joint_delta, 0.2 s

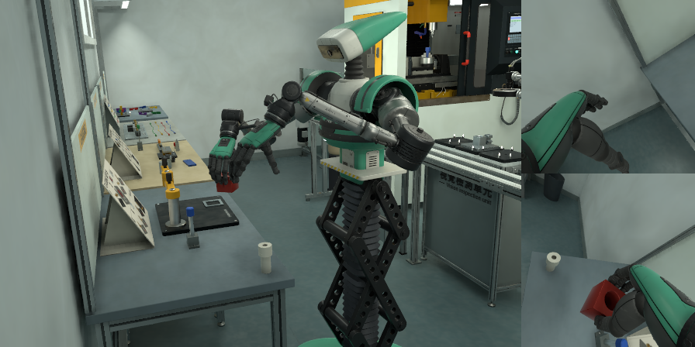R joints 45 37 -42 113 58 -78 5, 457 -65 273, 0 -1 -100, 66 75 0, 51, tips 15 14 124, 21 80 125, 4 80 125, -12 80 122, -27 76 109. L joints 55 64 -32 105 62 -86 28, 512 338 391, -1 1 -100, -100 -1 1, 96, tips 15 12 123, 21 -106 124, 4 -106 125, -13 -107 122, -28 -104 102. Torso joints 426. Base. Camera 939 1466 717, -35 -90 -26, -93 38 -5

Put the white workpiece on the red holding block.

R502499500501500498501485t502537489i500479496m500489498r500494499l500499500 L500501501500501501500500 B492452481
